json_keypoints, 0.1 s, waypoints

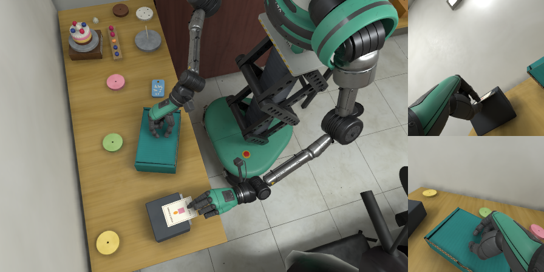R 538 141 886, 15 41 -90, 96 -28 3, 6, tips 15 31 124, 15 62 125, 6 44 74, -10 40 66, -21 39 60. L 524 404 880, 85 -3 -52, -52 1 -85, 0, tips 16 -38 124, 17 -53 126, 7 -43 73, -10 -40 65, -21 -39 58. Base. Camera 602 552 1792, -20 -36 -91, -93 36 6
{"right": {"points": [520.8, 91.8, 993.5, 525.6, 144.9, 885.2, 551.0, 137.6, 886.0], "thumb": [15.4, 31.2, 123.8], "index": [15.4, 61.6, 125.0], "middle": [6.4, 43.6, 74.1], "ring": [-9.8, 40.3, 66.2], "little": [-21.4, 39.3, 59.8]}, "left": {"points": [421.3, 408.2, 942.5, 518.5, 404.6, 871.4, 528.9, 404.3, 888.5], "thumb": [15.6, -38.3, 123.8], "index": [17.0, -52.8, 125.6], "middle": [6.6, -43.4, 73.2], "ring": [-9.7, -40.1, 64.6], "little": [-21.5, -39.2, 58.1]}, "base": [0.0, 0.0, 0.000]}

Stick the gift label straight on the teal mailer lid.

{"right": {"points": [521.5, 92.0, 991.5, 529.5, 144.0, 883.2, 548.7, 138.4, 883.8], "thumb": [15.9, 40.2, 121.8], "index": [16.9, 53.5, 123.0], "middle": [6.4, 43.6, 71.6], "ring": [-9.9, 40.3, 63.7], "little": [-21.4, 39.3, 57.8]}, "left": {"points": [422.2, 408.5, 942.9, 519.0, 404.9, 871.3, 529.7, 404.6, 888.8], "thumb": [16.3, -48.1, 120.7], "index": [19.2, -38.4, 119.8], "middle": [6.6, -43.4, 69.0], "ring": [-9.7, -40.1, 60.5], "little": [-20.4, -40.1, 55.2]}, "base": [0.1, 0.0, 0.000]}
